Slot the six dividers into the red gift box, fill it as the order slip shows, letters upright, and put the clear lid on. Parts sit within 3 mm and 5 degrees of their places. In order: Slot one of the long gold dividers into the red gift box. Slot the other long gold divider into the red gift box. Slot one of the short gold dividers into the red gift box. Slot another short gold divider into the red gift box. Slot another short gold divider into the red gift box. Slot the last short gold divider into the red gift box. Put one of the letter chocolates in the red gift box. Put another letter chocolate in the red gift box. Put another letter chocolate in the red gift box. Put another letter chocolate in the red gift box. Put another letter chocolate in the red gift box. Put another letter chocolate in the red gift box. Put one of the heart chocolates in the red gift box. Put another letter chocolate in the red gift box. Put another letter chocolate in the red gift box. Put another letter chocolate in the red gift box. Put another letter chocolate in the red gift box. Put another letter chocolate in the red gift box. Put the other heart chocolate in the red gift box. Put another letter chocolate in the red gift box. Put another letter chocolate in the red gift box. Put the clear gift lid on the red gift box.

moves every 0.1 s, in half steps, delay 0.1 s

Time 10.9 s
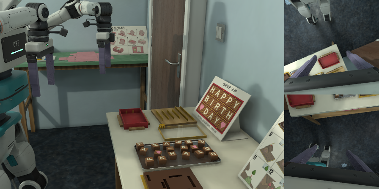C519 R414580498500600500493500400128e387524428 L460581576500600500507500600128e415515636

hold
B504500501
B516500504
B531500507
B544500510
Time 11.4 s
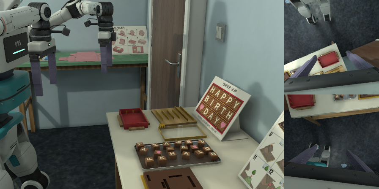C519 R418580498501600500494500400128e391524428 L463580576501600500506500600128e418515637

B552501512
B555501513
B553501512
B546500510
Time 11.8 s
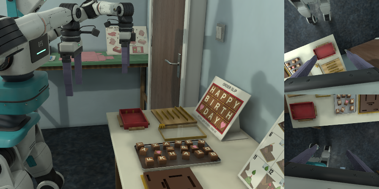C519 R444580500500600500498500400128e417524429 L486581580500600500502500600128e436515639

B535500508
B521500505
B507500502
B500500500
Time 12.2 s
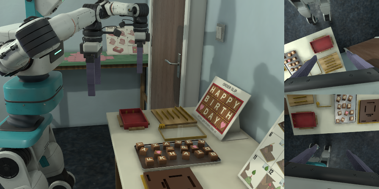C519 R459580502499600500500500400128e436524431 L500581583500600500500500600128e451515640

B500500500
B502500501
B504500501
B505500501
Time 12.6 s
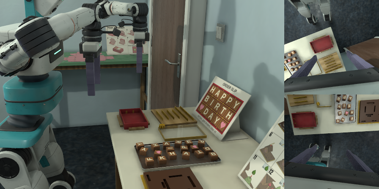C519 R459580502500600500500500400128e437524431 L500581583500600500500500600128e451515640

B505500501
B506500501
B507500502
B508500502
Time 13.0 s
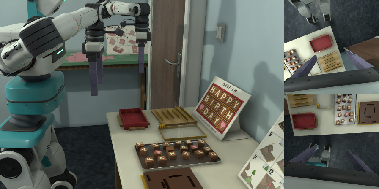C519 R461580502500600500500500400128e439524431 L501581583500600500500500600128e453515640

B508500502
B508500502
B509500502
B510500502
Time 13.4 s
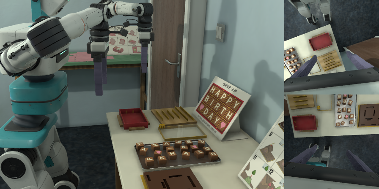C519 R465580502500600500501500400128e443524431 L505581584500600500499500600128e456515641

B510500502
B510500502
B510500502
B510500503
